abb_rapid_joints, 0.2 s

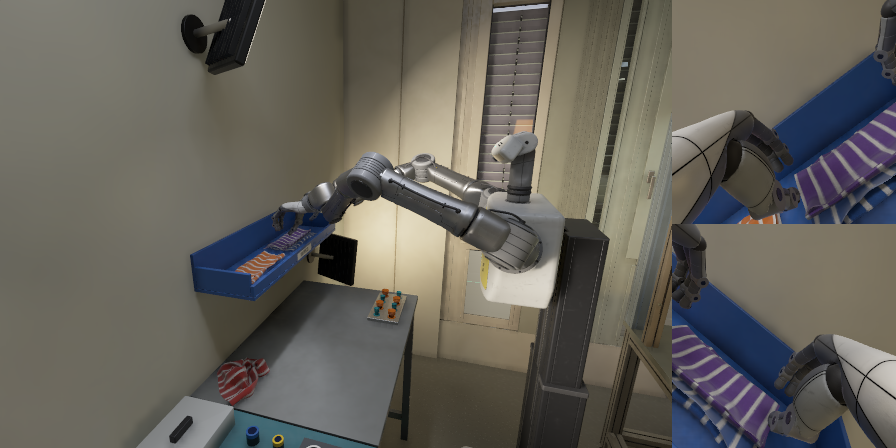R joints 95 65 -102 91 46 -28 74, 846 -271 417, 37 7 -93, 91 16 37, 28, tips 15 29 134, 25 72 135, 6 73 135, -12 73 131. L joints 115 24 -121 78 54 -42 107, 846 -63 417, 37 -3 -93, -93 5 -37, 28, tips 15 -28 134, 25 -72 135, 7 -73 135, -11 -74 131. Torso joints 852. Base. Camera 216 1178 831, 31 -91 -28, -95 -32 -1
T_ROB_R: MoveAbsJ [95.1,65.1,-102.1,90.9,45.5,-28.5,73.8], vmax, fine, tool0;
T_ROB_R: g_MoveTo 27.7;
T_ROB_R: Set_thumb [14.9,28.6,134.3];
T_ROB_R: Set_index [25.1,72.4,135.2];
T_ROB_R: Set_middle [6.3,72.6,135.2];
T_ROB_R: Set_ring [-11.5,73.2,131.4];
T_ROB_L: MoveAbsJ [115.4,24.2,-120.9,77.8,54.5,-42.3,106.9], vmax, fine, tool0;
T_ROB_L: g_MoveTo 28.0;
T_ROB_L: Set_thumb [14.9,-28.4,134.1];
T_ROB_L: Set_index [24.6,-72.5,135.5];
T_ROB_L: Set_middle [6.6,-72.8,135.4];
T_ROB_L: Set_ring [-11.3,-73.5,131.5];
Set_torso [851.8];
Set_base [0.0,0.0,0.0];

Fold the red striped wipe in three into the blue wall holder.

T_ROB_R: MoveAbsJ [95.3,65.0,-102.2,90.7,46.0,-28.4,73.4], vmax, fine, tool0;
T_ROB_R: g_MoveTo 27.6;
T_ROB_R: Set_thumb [15.0,28.6,134.0];
T_ROB_R: Set_index [25.2,72.3,135.2];
T_ROB_R: Set_middle [6.4,73.1,135.0];
T_ROB_R: Set_ring [-11.5,73.3,131.4];
T_ROB_L: MoveAbsJ [115.4,24.2,-120.9,77.6,54.8,-42.3,106.6], vmax, fine, tool0;
T_ROB_L: Set_thumb [14.9,-28.5,134.1];
T_ROB_L: Set_index [24.2,-72.9,134.7];
T_ROB_L: Set_middle [6.6,-73.4,135.4];
T_ROB_L: Set_ring [-11.2,-73.2,131.4];
Set_base [0.1,0.0,0.0];
